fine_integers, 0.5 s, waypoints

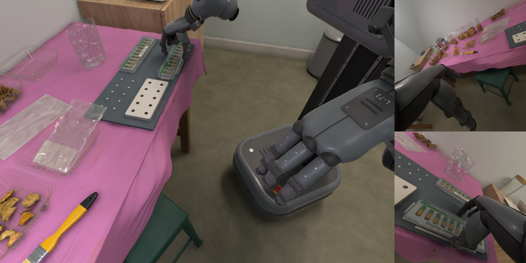R 460 -315 772, 5 -3 -100, 71 -70 6, 33, tips 16 12 123, 26 79 125, 6 45 64, -14 42 57. L 449 274 935, 0 0 -100, -100 0 0, 96, tips 17 13 122, 29 -106 123, 6 -107 125, -18 -107 121. Camera 652 367 1206, -24 -58 -78, -93 37 1
46035,-31487,77241,28530,11956,481,3297,1644,1240,12331,2643,7861,12493,560,4513,6394,-1351,4241,5696,44938,27376,93484,22205,-22207,-5,9600,1688,1269,12194,2906,-10602,12347,560,-10694,12458,-1799,-10701,12100

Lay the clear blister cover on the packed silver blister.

45931,-31290,77243,28523,11952,483,3249,1641,1159,12333,2646,7996,12504,560,4515,6385,-1340,4245,5687,44929,27370,93499,22214,-22200,-6,9600,1688,1268,12194,2906,-10602,12347,560,-10694,12458,-1799,-10701,12100
